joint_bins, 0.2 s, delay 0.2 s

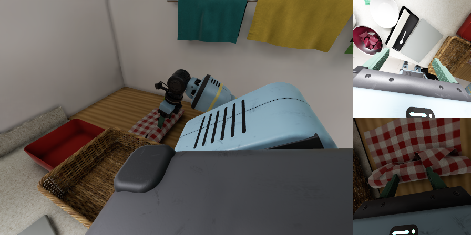R joints -19 61 54 113 71 -89 7, 332 -600 967, 33 -5 -94, -15 -99 0, 70. L joints 153 16 -95 60 124 -115 50, 483 123 1354, 0 0 -100, 0 -100 0, 110. Torso joints 458. Base. Head -72 36. Camera 109 -83 1390, 25 -77 -59, -95 -31 0

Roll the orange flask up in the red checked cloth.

127 137 124 121 132 135 130 163 128 128 128 127 128 128 128 255 128 128 128 128 128 128
